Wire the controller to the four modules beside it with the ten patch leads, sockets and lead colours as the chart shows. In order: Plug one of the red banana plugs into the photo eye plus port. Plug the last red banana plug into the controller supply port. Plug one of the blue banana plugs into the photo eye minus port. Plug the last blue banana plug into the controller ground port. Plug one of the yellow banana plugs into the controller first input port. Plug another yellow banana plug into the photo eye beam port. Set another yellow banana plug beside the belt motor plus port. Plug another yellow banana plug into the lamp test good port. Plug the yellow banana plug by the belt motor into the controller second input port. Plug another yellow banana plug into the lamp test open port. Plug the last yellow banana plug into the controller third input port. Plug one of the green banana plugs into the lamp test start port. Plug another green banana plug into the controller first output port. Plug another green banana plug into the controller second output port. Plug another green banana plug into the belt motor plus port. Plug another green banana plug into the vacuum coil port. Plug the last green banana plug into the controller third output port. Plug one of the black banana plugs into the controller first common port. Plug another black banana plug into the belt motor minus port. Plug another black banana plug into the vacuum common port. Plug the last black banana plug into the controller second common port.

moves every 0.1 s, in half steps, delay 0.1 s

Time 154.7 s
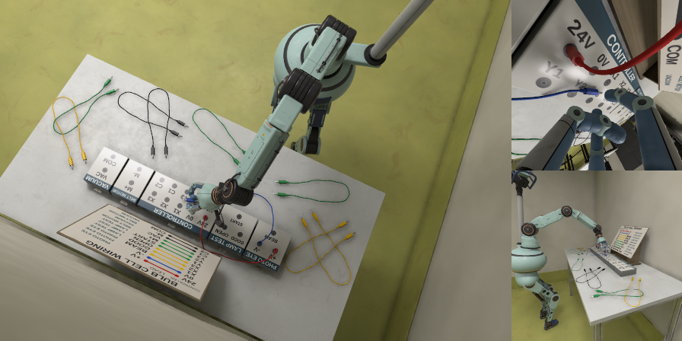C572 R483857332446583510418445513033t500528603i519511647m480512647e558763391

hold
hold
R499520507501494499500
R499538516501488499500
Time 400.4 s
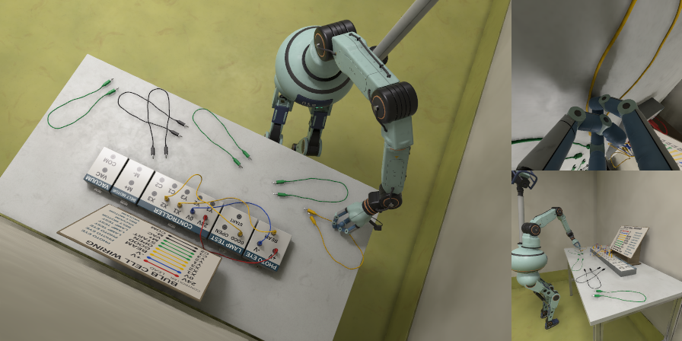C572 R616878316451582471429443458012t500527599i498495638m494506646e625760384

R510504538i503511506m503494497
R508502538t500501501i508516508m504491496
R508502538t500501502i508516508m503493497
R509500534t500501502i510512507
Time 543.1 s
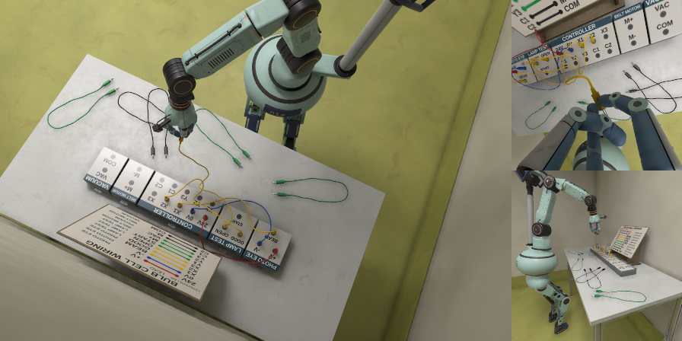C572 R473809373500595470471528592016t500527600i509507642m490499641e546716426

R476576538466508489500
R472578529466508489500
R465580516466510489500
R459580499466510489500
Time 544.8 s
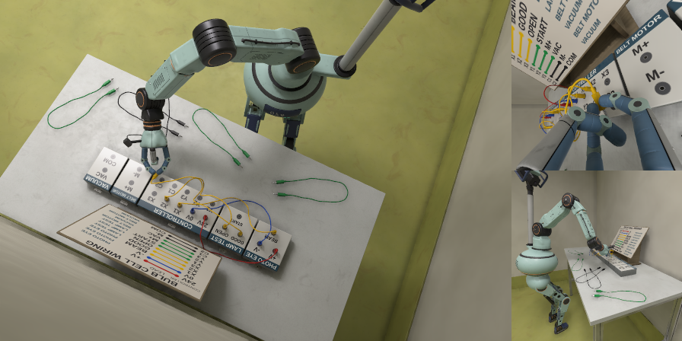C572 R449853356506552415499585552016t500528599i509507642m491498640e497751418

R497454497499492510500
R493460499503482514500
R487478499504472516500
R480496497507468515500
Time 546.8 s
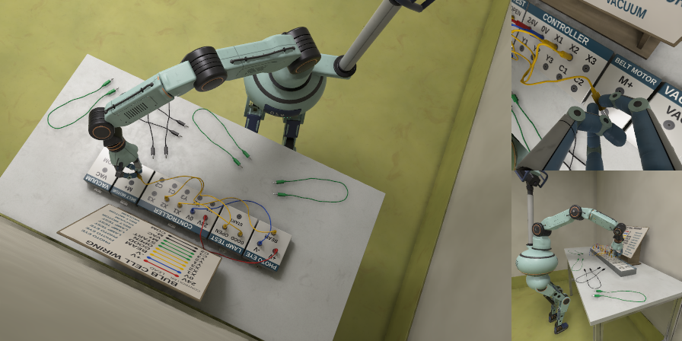C572 R433853354529591472412537531016t500528599i509507642m491498640e491773407

R487516496523476517500
R490520496524478515500
R494526497521482512500
R497532497514488508500
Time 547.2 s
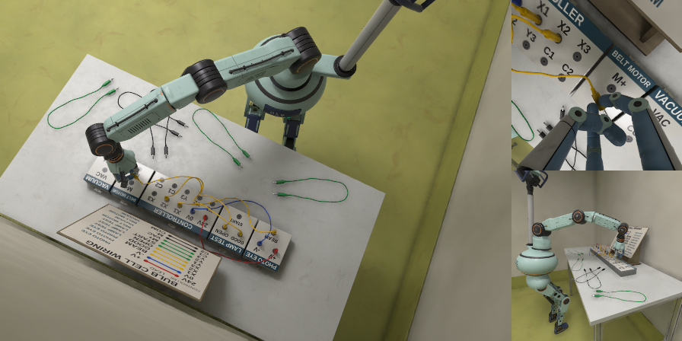C572 R431857354522597490405524521016t500528599i509507642m491498640e491779402

R500532500
R500522500501498499500
hold
R500502500500500500500
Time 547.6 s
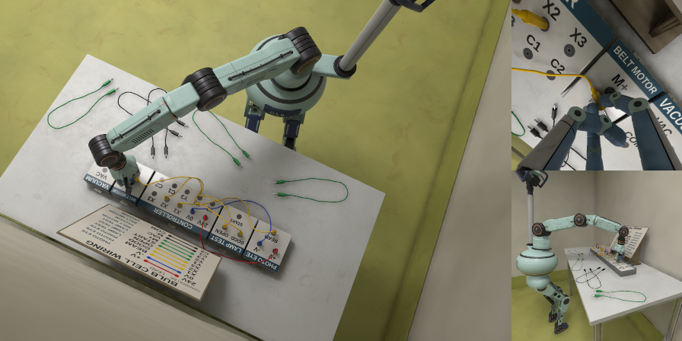C572 R430863354519598497403520517016t500528599i509507642m491498640e491784400

hold
hold
Rt500501502i504503499m493504502
Rt500500499i506504499m494504499
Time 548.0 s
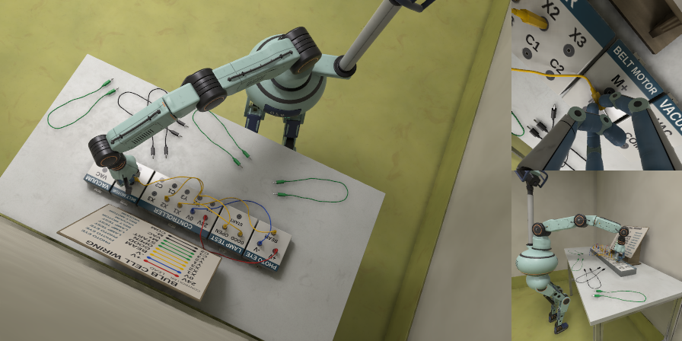C572 R430863354519598497403520517016t500527600i509507642m491498640e491784400

Ri506503499m494503499
Ri509504501m492506502
Ri508503504m491509506
Rt500500501i504500504m496507505
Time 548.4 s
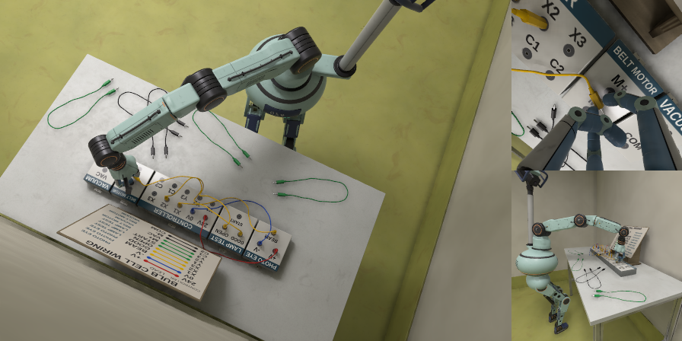C572 R430863354519598497403520517025t500528599i516511641m485502640e491784400

Rm499506504
Rt500500502i500499502m500503503
Ri500500502m500502502
Rt500501502
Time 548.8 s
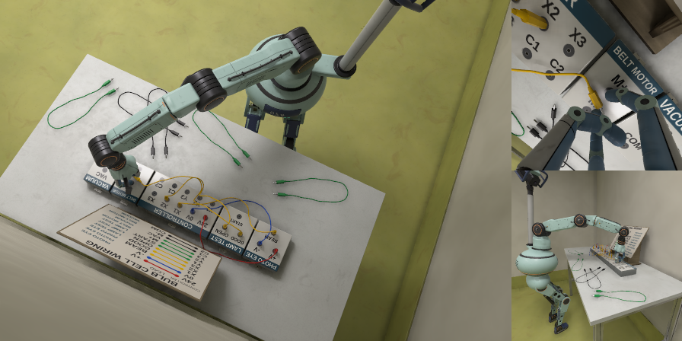C572 R430863354519598497403520517033t500528600i520511645m480511646e491784400

Rt500501502
hold
R500498500
R500482500503504503500
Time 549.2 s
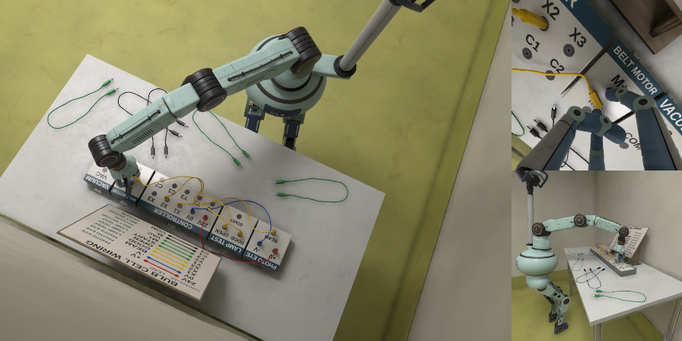C572 R430863354519598497403520517034t500529602i520512647m480512647e491784400

R501466499507508507500
R503468497513512513500
R501482499517518517500
R500488497520520520500
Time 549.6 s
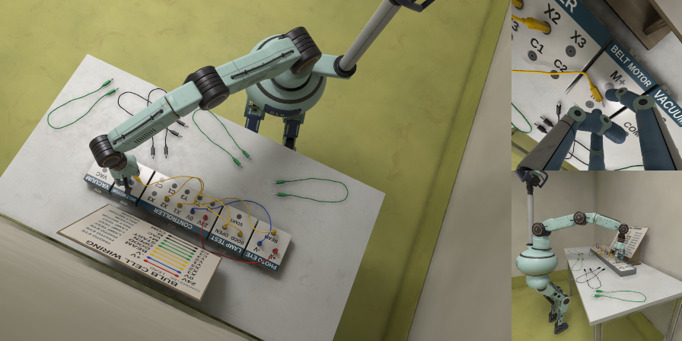C572 R431858354514599502404514524034t500529603i520512647m480512647e493779399

R501490496520520520500
R503492497519520521500
R503492497519520524500
R507494496517520525500
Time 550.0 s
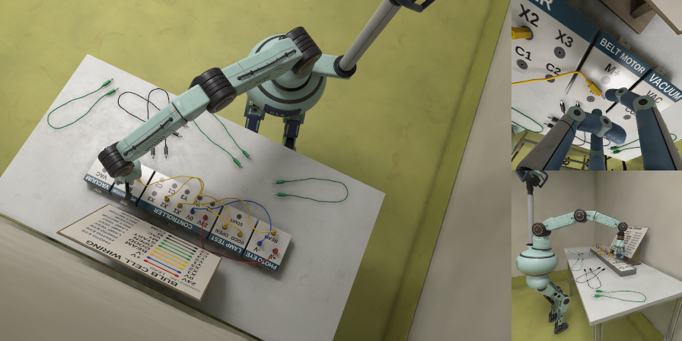C572 R430856354501599515408495539034t500529602i520512647m480512647e498774394

R510498493516518527500
R510502493514516528500
R510506493513516530500
R510506493512516531500
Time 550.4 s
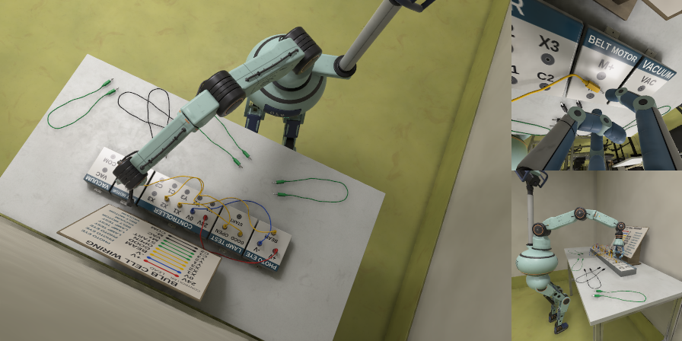C572 R432855353485595527418472550034t500529602i520512647m480512647e504770390

R510506493512514531500
R511508494507512532500
R511510494505510532500
R508506494503506520500
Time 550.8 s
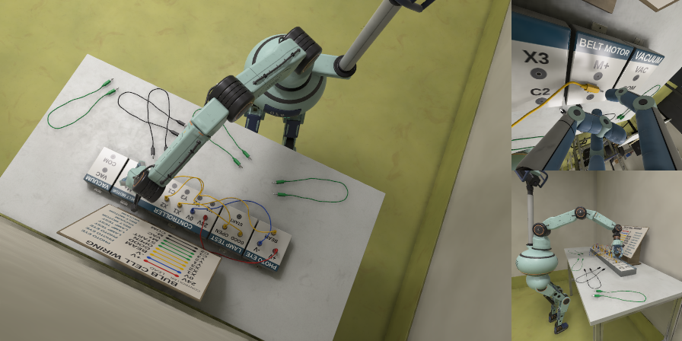C572 R433857352467587537433451556034t500529602i520512647m480512647e510768385

R503502497502502507500
hold
hold
R500522503
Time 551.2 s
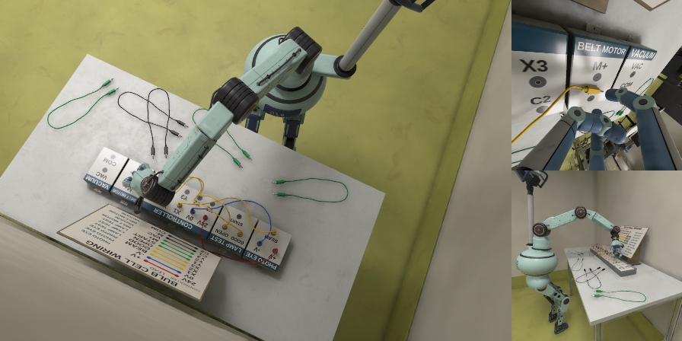C572 R434857351460583539440444557034t500529602i520512647m480512647e513768384

R499542504
R499542504500498500500
R500530503
R501516501
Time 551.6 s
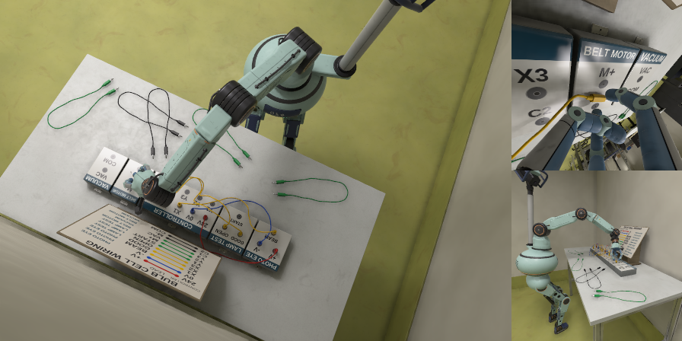C572 R434864352460583539440444556034t500529603i520512647m480512647e512771383

hold
R500500500
hold
Ri493496500m507496500
Ri487492494m513492494
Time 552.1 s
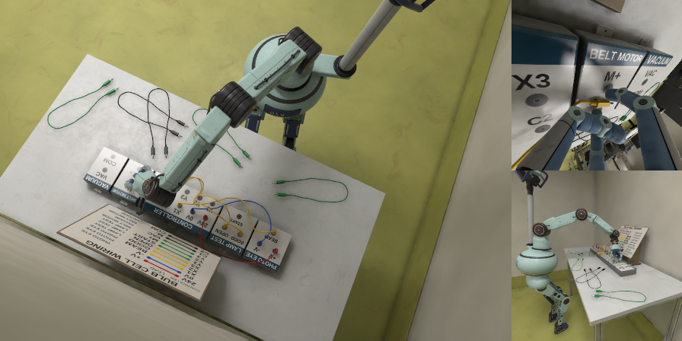C572 R434866352460583539439444556034t500529602i520512647m480511647e511772383

Ri487492493m513492493
Ri487492493m513493493
Ri487494492m513495492
Ri486496492m515497492
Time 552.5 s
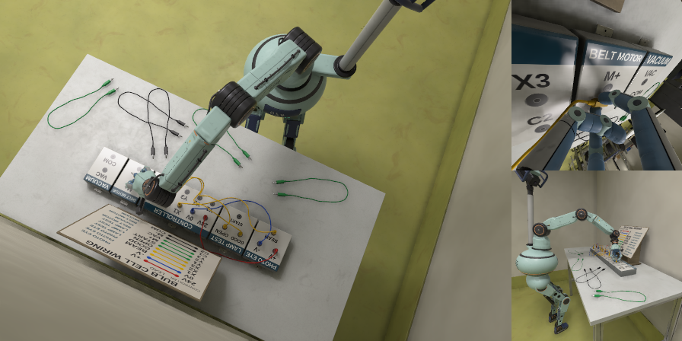C572 R434866352460583539439444556019t500529602i512504643m489503643e511772383

Ri486497492m514498492
Rt500499498i486498493
Rt500499497
hold
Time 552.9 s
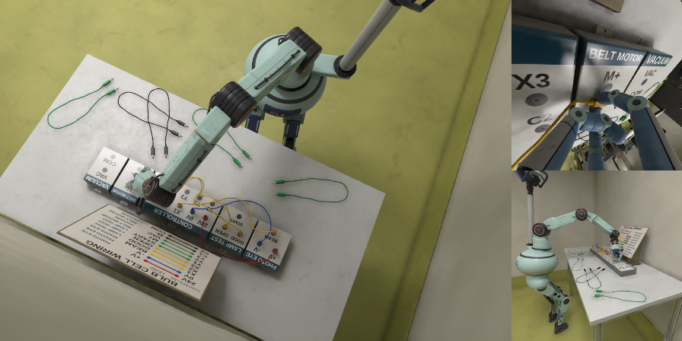C572 R434866352460583539439444556018t500528601i512503643m489503642e511772383

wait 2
R500486500
R500470500
R500456500
R500452500
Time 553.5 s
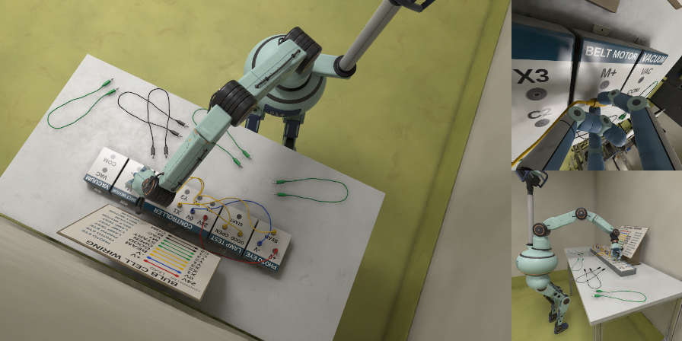C572 R434863352459583539439444556018t500528599i512503642m489503642e512770383

R499448499
R499454501
R500472500
R500492500
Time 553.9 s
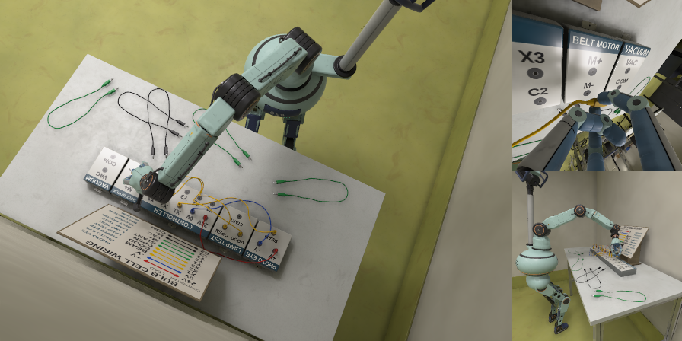C572 R434851352460583539439444556018t500528599i512503642m489503642e514763385

hold
hold
R504498504487506493500
R509496511473512485500
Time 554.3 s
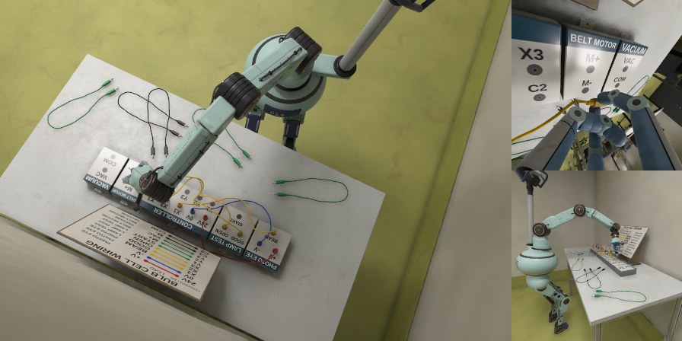C572 R434851352460583539439444556018t500528599i512503642m489503642e514763385

R510494515467514482500
R511496514466512483500
R510496513466512483500
R510496513467514482500
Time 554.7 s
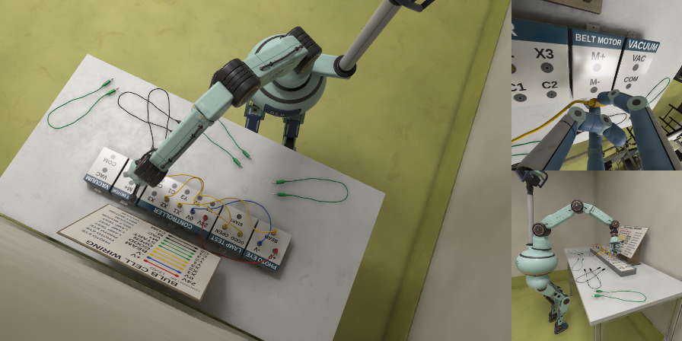C572 R436851354472594522440465572018t500528600i512503642m489503642e513755392

R507496513467512482500
R507496513467512482500
R510498513466514481500
R510498513467512482500
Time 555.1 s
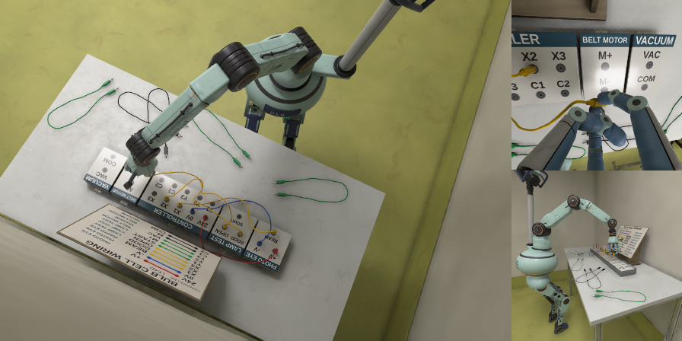C572 R439850356486599500444492583018t500528599i512503642m489503642e511748400

R510498513467512482500
R510498513467512482500
R509500511467512482500
R509500511467512482500
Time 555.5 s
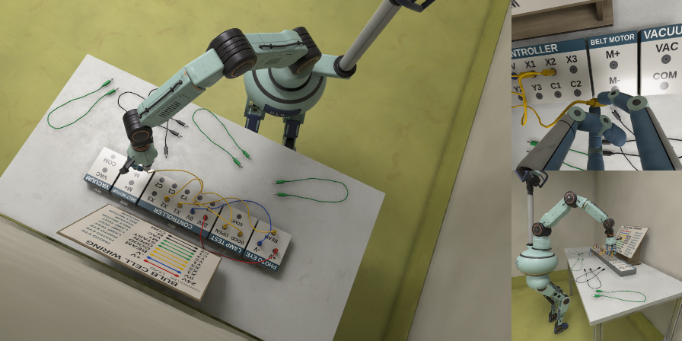C572 R441849358498597476453520586018t500528599i512503642m489503642e509744407

R511500511467512482500
R511500511467512482500
R511500511467514482500
R511502511466514481500
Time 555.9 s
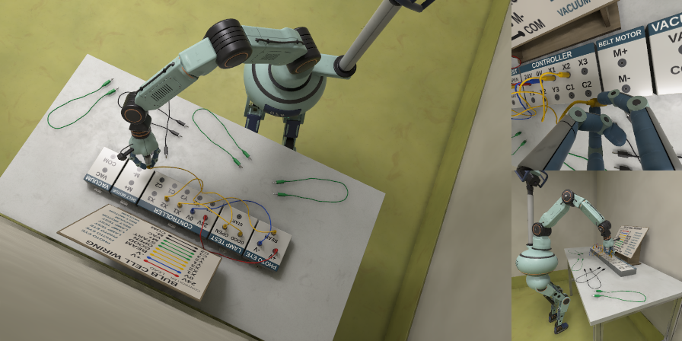C572 R444849360507588453465546582018t500528600i512503642m489503642e506744414

R514502508467512482500
R514504505466512483500
R510506498466512483500
R504510490469512483500
